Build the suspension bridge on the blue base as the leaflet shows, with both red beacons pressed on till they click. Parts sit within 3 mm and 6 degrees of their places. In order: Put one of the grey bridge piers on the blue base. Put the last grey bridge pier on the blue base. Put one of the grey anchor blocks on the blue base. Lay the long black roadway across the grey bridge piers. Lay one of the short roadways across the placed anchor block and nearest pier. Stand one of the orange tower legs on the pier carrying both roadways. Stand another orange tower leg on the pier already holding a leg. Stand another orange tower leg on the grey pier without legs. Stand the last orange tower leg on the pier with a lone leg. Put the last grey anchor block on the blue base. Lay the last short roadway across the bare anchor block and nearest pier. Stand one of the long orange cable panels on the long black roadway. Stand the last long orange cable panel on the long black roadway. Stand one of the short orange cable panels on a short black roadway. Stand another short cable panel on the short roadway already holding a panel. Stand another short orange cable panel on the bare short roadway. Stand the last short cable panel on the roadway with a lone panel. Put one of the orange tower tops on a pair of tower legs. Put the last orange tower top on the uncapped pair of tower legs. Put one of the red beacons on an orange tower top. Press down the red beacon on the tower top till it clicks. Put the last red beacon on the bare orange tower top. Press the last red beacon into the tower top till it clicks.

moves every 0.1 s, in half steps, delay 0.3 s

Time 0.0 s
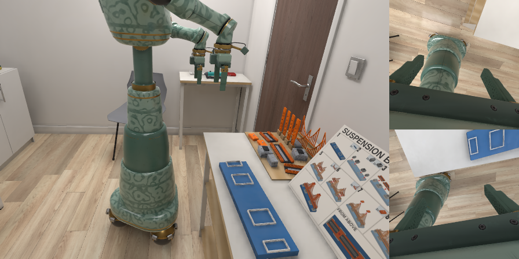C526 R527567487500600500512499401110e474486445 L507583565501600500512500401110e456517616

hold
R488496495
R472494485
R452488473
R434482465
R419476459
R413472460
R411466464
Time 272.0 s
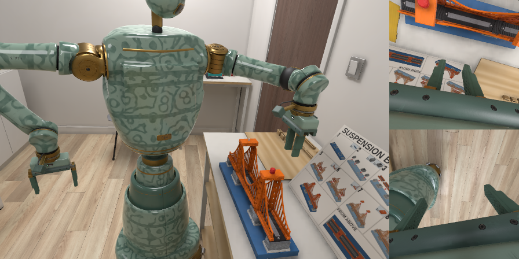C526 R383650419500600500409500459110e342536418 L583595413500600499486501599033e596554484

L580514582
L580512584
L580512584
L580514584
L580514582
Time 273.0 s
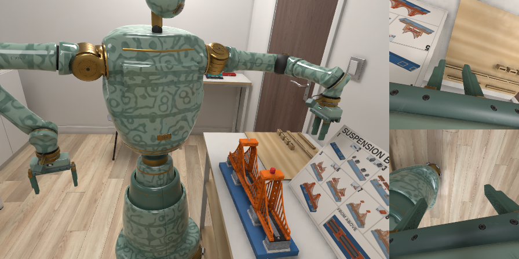C526 R383650419500600500409500459110e342536418 L627603459500600499486501599033e597547524

L578514583
L575512579
L566514570
L546522547
L524530524
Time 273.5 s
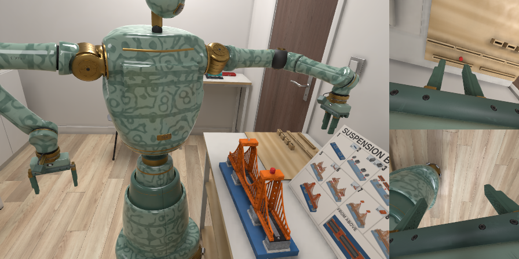C526 R383650419500600500409500459110e342536418 L646606478499600500487500599033e595544529

L507522507
hold
hold
hold
L496512501502500488500
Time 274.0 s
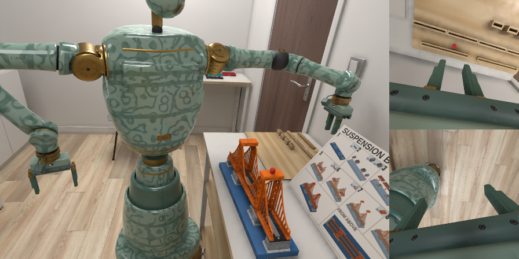C526 R383650419500600500409500459110e342536418 L652611484500600500487500599033e596545528

L490530500504500473500
L484560501505500467500
L484586501503500469500
L490600500501502480500
L496598501
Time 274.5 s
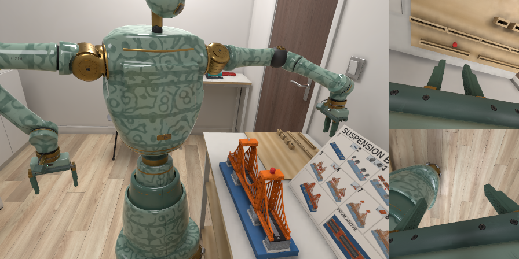C526 R383650419500600500409500459110e342536418 L650617484515599503486500599033e594541533

L502576502500500498500
L504550501
L504524501
hold
hold
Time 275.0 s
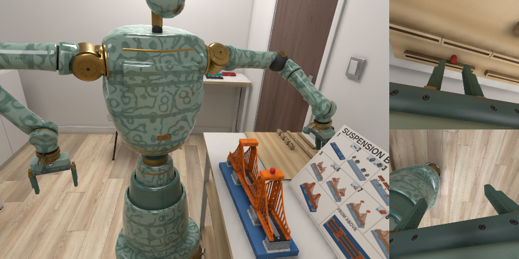C526 R384650419500600500409500459110e342536418 L650639484524597503487500599033e595548529

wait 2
L504512501
L509526503
L509532503
L506526501
L504514499
